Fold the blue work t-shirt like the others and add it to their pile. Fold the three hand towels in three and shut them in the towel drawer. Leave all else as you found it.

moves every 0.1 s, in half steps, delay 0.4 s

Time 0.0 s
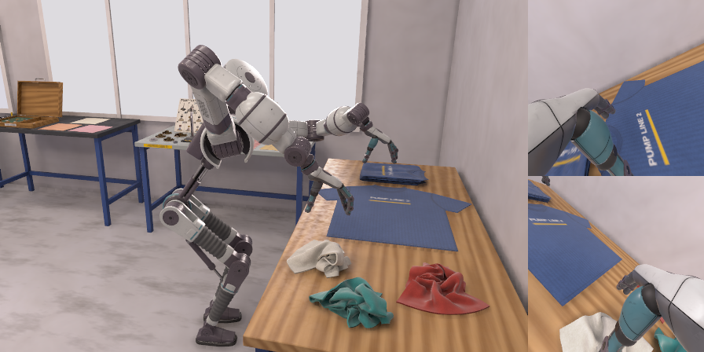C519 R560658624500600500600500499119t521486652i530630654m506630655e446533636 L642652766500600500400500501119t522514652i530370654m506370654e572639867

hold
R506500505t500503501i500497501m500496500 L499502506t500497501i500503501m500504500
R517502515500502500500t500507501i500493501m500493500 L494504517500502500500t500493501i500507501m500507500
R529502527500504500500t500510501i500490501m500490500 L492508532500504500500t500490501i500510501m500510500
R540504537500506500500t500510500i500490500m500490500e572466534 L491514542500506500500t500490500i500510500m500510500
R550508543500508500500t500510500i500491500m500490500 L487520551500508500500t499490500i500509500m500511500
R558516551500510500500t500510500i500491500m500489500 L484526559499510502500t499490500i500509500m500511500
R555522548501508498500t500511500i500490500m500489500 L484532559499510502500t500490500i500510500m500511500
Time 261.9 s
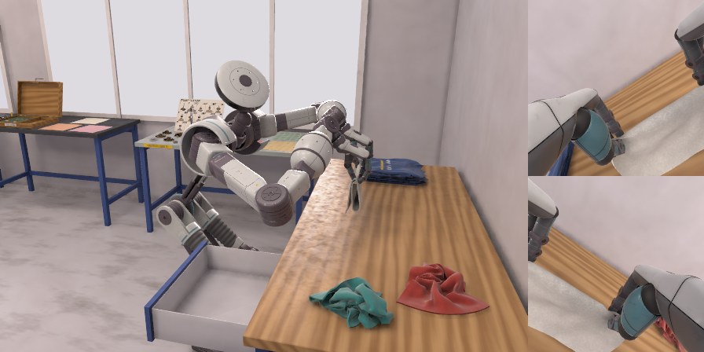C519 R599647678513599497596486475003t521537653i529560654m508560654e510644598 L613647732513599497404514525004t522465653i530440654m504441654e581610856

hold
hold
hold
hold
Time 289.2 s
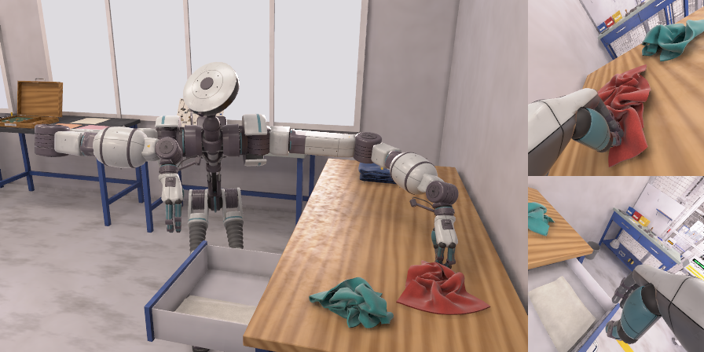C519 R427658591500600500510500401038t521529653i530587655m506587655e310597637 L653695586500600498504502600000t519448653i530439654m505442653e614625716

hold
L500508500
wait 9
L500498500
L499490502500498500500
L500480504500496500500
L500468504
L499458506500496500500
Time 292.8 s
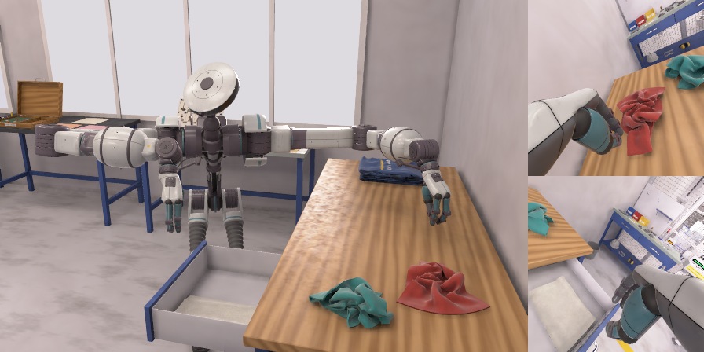C519 R427658591500600501510500401038t521529653i530587655m506587655e309597637 L648659602502600492476509597000t520449653i531435655m505436654e615619742

L503526488502488501500t501522501i500482501m500479500
L505536485502484501500t500518500i499483500
L506546483502480501500i499491499m500491500
L508550482504476502500
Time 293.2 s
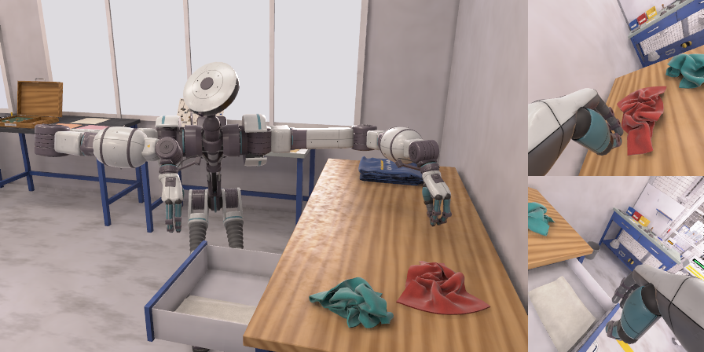C519 R427658591500600500510500400038t521529653i530587655m506587655e309597637 L649661601502600492474508596003t521453653i531430655m506430655e615619741

L508554484504476502500t501501500
L506556483503476499500
L506556487503478499500
L505554489503480499500
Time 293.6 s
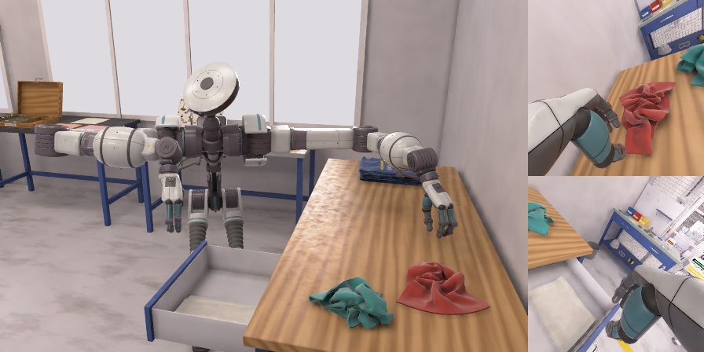C519 R427658591500600500510500400038t521529653i530587655m506587655e309597637 L650670597502600495459505591037t521471653i530413655m506414655e616620737

L504552491501486498500
L504546491500492500500e501500485
L504536495500494500500
L502528496498494499500
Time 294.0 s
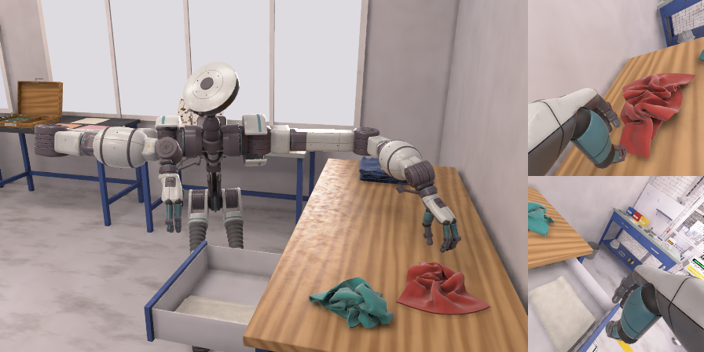C519 R427658591500600500510500401038t521529653i530587655m506587655e310597637 L652682595502600498444503583038t521471653i530413655m506413655e615622731

L501524498
L501516498500498500500
hold
hold
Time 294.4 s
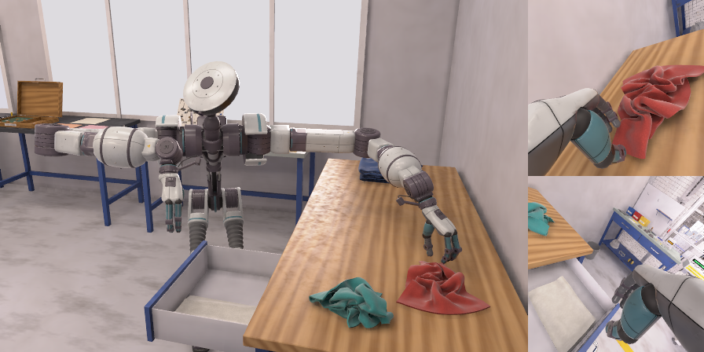C519 R427658591500600501510501401038t521529653i530587655m506587655e310597637 L653691593502600497440503580038t521471653i530413655m506413655e615622729

L500500500
hold
hold
L500502500
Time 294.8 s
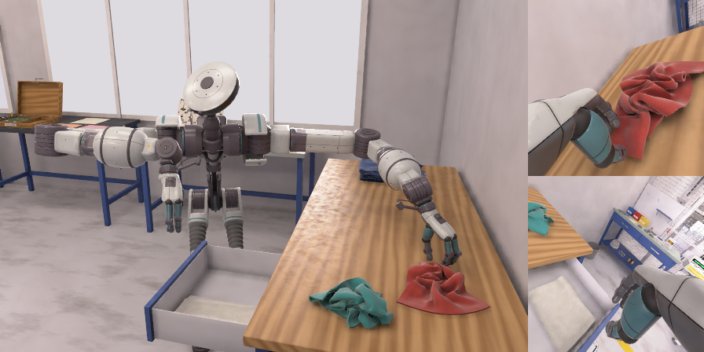C519 R427658591500600500510500401038t521529653i530587655m506587655e310597637 L653693593502600497439503579038t521471653i530413655m506413655e615623728

L500506500
L500508500
L500508500
L500506500
L500506500
L500508500
L500508500
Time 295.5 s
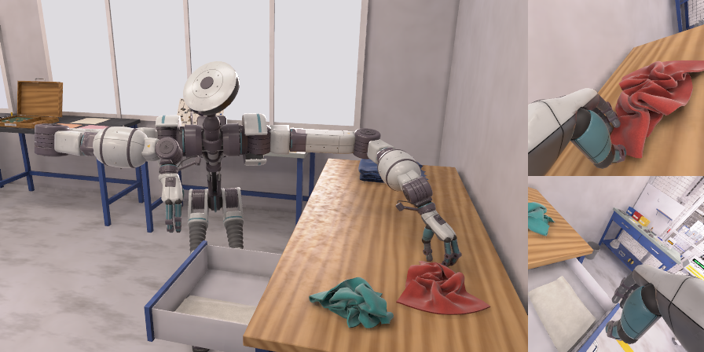C519 R427658591500600501510500401038t521529653i530587655m506587655e309597637 L653694593502600498439503579038t521471653i530413655m506413655e615623728

L500508500i499500499
L500508500t500499500
hold
hold
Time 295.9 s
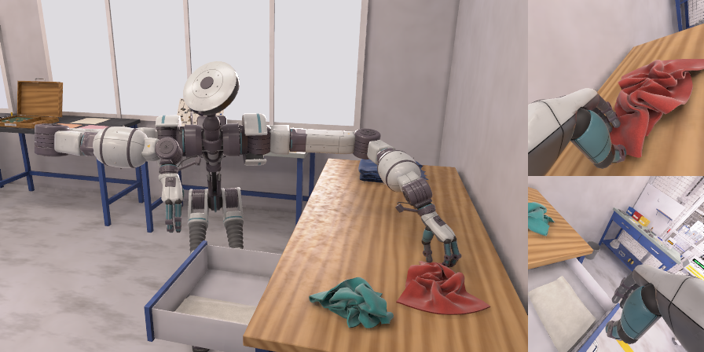C519 R427658591500600500510500401038t521529653i530587655m506587655e309597637 L653695593502600497439503579038t521471653i530413655m506413655e615623728

L502508501i500500501
hold
L500508500
Li501500500
L501510498
hold
Lm501499499
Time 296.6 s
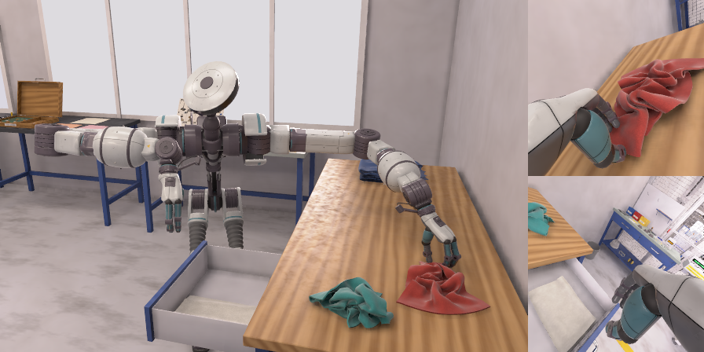C519 R426658591500600500510500401038t521529653i530587655m506587655e309597637 L653696593502600497439504579037t521471653i530414654m506413655e615623728

L502510501
Lt500499501m501499500
hold
Li500499501m500500501
L500510500501500498500t500496499i500503500m499502500
Lt500493499i500505500m499504500
Li500506500m499505500
Li500506500m500504500
Lt500497500i500506500m500505500
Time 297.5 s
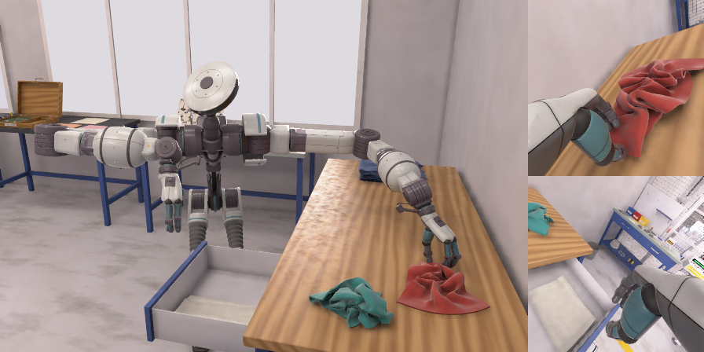C519 R426658591500600500510500401038t521529653i530587655m506587655e309597637 L653696593502600497439504579036t521470654i530414655m506413654e615623727

Lt500497500i500507499m500505500
Lt500497500i500507499m500504500
Lt500496500i500506500m500505500
L502510501t500496500i500505500m500504500
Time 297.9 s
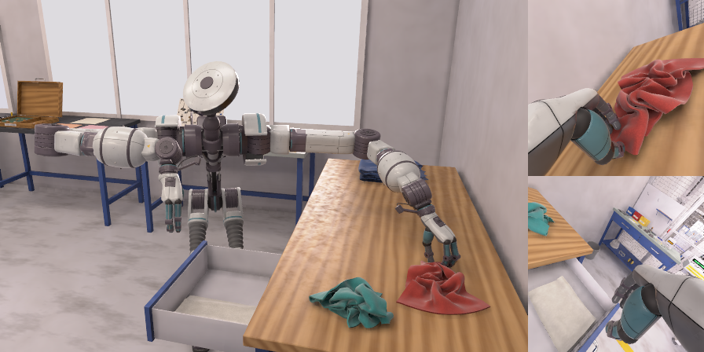C519 R426658591500600500510500400038t521529653i530587655m506587655e309597637 L653696593503600497439504579025t521464653i530419655m506418654e615623728

Lt500496500i500505500m500504500
Lt500496500i500506500m500505500
Lt500495500i500506500
Lt500495500i500502499m500505500
